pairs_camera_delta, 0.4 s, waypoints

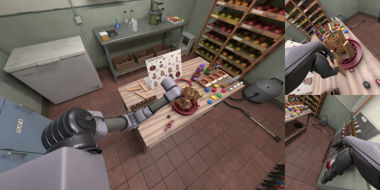R 427 471 14, 0 59 81, 91 -34 24, 96, tips 15 -12 123, 26 105 124, 5 106 125, -16 106 122, -40 102 103. L 253 17 740, 4 62 78, -79 50 -35, 13, tips 15 -26 124, 22 -65 125, 5 -43 66, -12 -41 59, -27 -39 54. Base. Head 65 54. Camera 789, 0 -59 -81

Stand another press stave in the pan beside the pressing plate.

L: position x=+5 y=+0 z=-9 rotation rx=-0.9 ry=-8.7 rz=-14.7 grip=-13 thumb thumb_x=+2 thumb_y=-12 thumb_z=-3 index index_x=-1 index_y=+12 index_z=-3 middle middle_x=+0 middle_y=-1 middle_z=-3 ring ring_x=+0 ring_y=-1 ring_z=-2 little little_x=+0 little_y=-2 little_z=-3
